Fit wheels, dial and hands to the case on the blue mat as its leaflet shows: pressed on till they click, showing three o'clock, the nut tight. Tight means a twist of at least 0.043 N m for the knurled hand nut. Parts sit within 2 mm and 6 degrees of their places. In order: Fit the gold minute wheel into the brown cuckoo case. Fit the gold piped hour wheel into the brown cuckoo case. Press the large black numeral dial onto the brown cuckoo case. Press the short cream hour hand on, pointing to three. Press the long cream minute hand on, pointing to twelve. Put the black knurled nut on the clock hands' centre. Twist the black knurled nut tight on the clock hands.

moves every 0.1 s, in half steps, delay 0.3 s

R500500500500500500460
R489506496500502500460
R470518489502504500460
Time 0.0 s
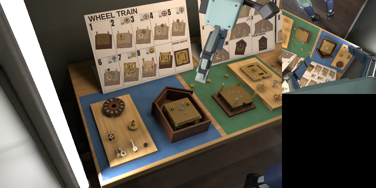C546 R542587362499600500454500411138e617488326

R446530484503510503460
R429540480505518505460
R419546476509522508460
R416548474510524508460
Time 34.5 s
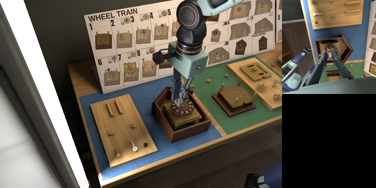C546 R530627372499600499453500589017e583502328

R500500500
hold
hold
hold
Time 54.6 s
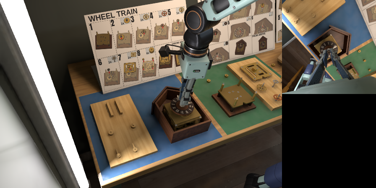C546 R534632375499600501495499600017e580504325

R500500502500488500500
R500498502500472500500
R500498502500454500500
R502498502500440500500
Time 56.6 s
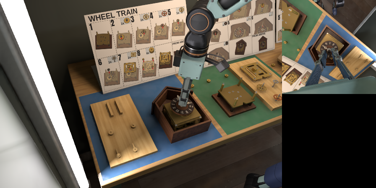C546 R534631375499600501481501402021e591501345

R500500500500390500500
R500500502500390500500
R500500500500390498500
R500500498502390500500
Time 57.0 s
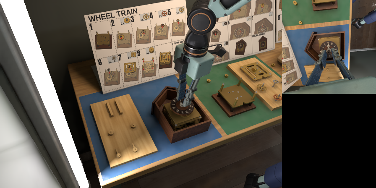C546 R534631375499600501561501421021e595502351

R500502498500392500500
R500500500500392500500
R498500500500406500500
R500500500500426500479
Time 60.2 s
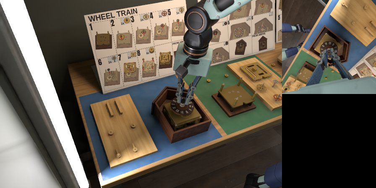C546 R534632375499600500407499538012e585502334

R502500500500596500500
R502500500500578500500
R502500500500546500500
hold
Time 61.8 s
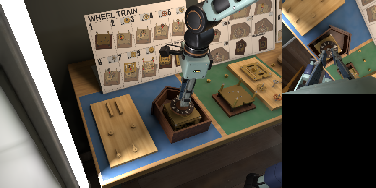C546 R534632375499600501494499600021e580504325

R500500500500420498500
R500500500500402498500
R500500500500392500500
R500500500500392500500
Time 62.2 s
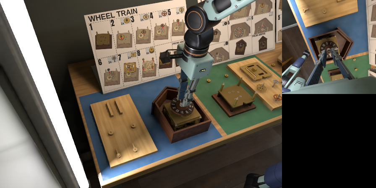C546 R535632375499600501456499590021e581503327

R500500500500392500500
R500500500500390500500
R500500500500390498500
R500500500500390498500
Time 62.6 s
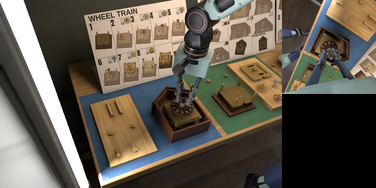C546 R535632375499600501404499529021e584502333

R498500500500390500500
R500500500500392500500
R500500500500392498500
R500500500500390498500
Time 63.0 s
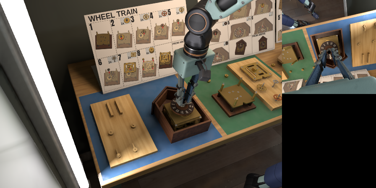C546 R534632375499600501415500448021e588501339

R500500500500390498500
R500500500498392500500
R500500500498392500500
R500500500500390500500
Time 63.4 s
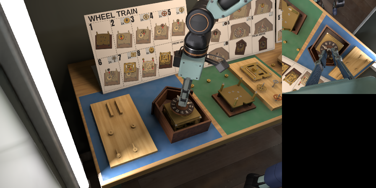C546 R534631375499600501482501402021e591501345

R500500498500392500500
R500500500500390500500
R500500500500390500500
R500500500500392500500
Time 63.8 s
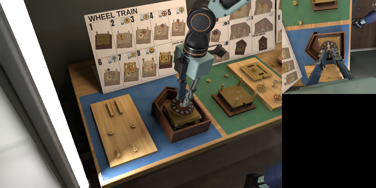C546 R534631375499600501561501421021e594502351

R500500500500390500500
R500500500500392500500
R500500500500404500500
R500500500500424500479
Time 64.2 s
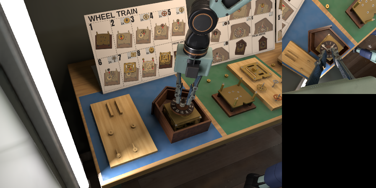C546 R534631375499600501600501492021e598503357

R498500500502456500500
R500500500500484500500
hold
R500500498500502500500
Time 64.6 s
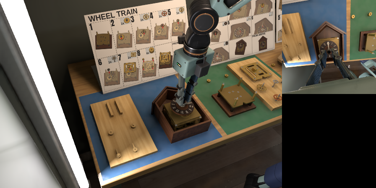C546 R534631375499600501584500555017e601505363

R500500498500524500500
R500500498500552500500
R500500498500580500500
R500500498500602500500
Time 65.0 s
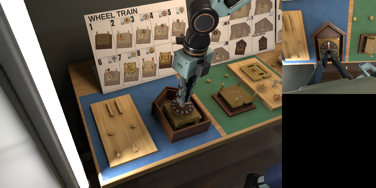C546 R534631375499600501583500555012e601505363

R500502498500610500500
R500502500500612500500
R500502500500612500500
R500502500500614500500
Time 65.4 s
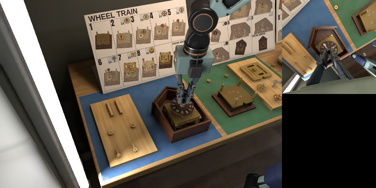C546 R534631375499600501600501492012e598503359

R500502500500614502500
R500502500500612502500
R500502500500614500500
R500500500500614500500
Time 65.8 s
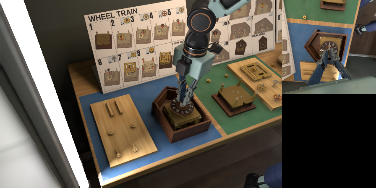C546 R534631375499600501559501419012e595502352

R500500500500612500500
R500500500500612500500
R500500500500612500500
R500500500500614502500
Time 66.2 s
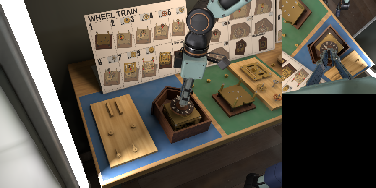C546 R534631375499600501477501403012e592501346

R502500500500612502500
R502500500500614500500
R502500500500612500500
R502500500500614500500
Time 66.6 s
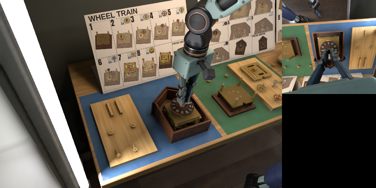C546 R534631375499600501411499455012e588501340

R502500500500612500500
R502500500500614500500
R502500500500612500500
R502500500502612500500
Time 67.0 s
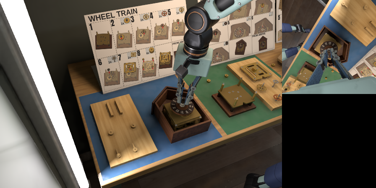C546 R534632375499600500408499538012e585502334

R502500500502598500500
R502500500500576500500
R502500500500548500500
hold
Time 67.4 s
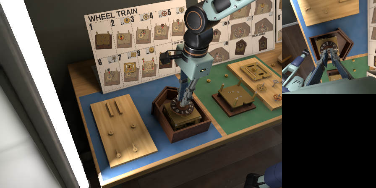C546 R534632375499600501467499594012e581503327

hold
R502500500500500500515
R502500500500500500509
hold
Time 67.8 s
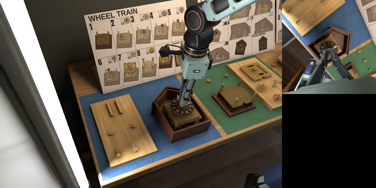C546 R534632375499600501495499600012e579504324

hold
R498500500500498500500
R498500500500486500500
R500500500500470500500
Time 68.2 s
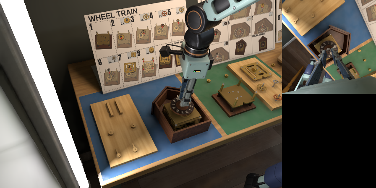C546 R535632375499600501496499600021e579504324

R500500500500454500500
R500500500500440498500
R500500500500422498500
R500500500500402500500
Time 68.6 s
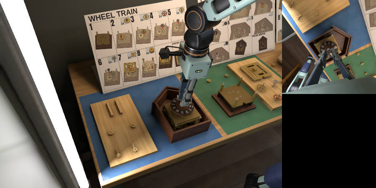C546 R535632375499600501480499598021e580504325

R502500502500392500500
R500500500500390500500
R498500500500390498500
R500500500500390498500
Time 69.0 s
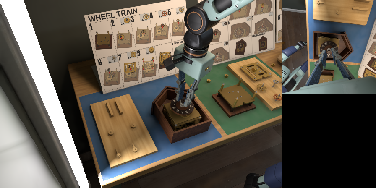C546 R535632375499600501425499566021e582503330

R500500500500390500500
R500500500500392500500
R500500500500392498500
R500500500500390498500
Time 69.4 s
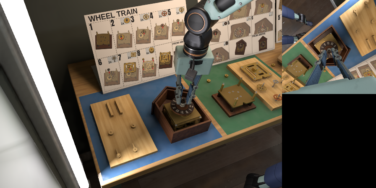C546 R534632375499600501401499487021e586501336

R500500500498390500500
R500500500498390500500
R500500500500392498500
R500500498500390500500
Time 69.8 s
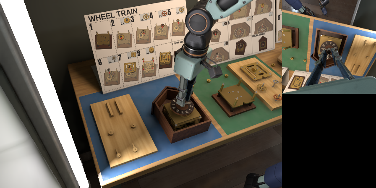C546 R534632375499600501443500418021e589501342

R500500500500388500500
R500500500500390500500
R498500500500392500500
R500500500500392500500
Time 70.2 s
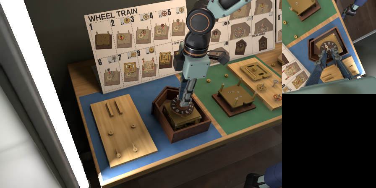C546 R534632375499600501524501403021e593501348

R500500500500390500500
R500500500500390500500
R500500500500390500500
R500500500500390500500
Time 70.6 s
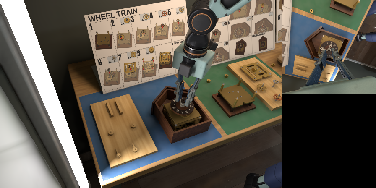C546 R534631375499600501588501453021e596502354

R500500500500408500500
R500500500502426500479
R500500500502456500500
R500500500500484500500
